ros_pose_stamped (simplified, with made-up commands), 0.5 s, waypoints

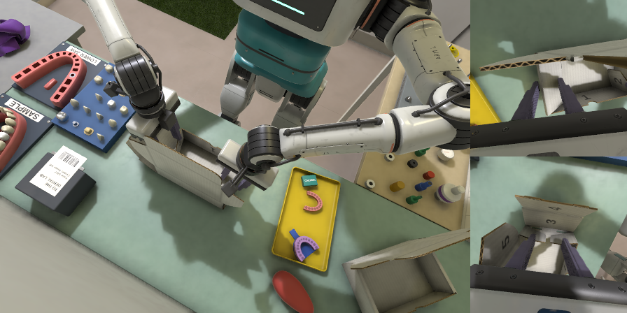R 490 -116 891, 0 12 -99, -100 -3 -1, 59. L 482 80 874, 0 -16 -99, 2 -99 16, 42. Camera 705 143 1541, -39 -13 -91, -49 87 9
right_pose: {position: {x: 0.4897, y: -0.1156, z: 0.8907}, orientation: {x: -0.716, y: 0.695, z: 0.042, w: 0.046}}
right_gripper: {position: 0.0590}
left_pose: {position: {x: 0.4822, y: 0.0798, z: 0.8740}, orientation: {x: 0.997, y: 0.010, z: 0.001, w: 0.082}}
left_gripper: {position: 0.0422}

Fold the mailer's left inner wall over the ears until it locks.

right_pose: {position: {x: 0.4896, y: -0.1165, z: 0.8777}, orientation: {x: -0.716, y: 0.695, z: 0.040, w: 0.044}}
left_pose: {position: {x: 0.4837, y: 0.0882, z: 0.8495}, orientation: {x: 1.000, y: 0.011, z: 0.000, w: -0.015}}
left_gripper: {position: 0.0093}
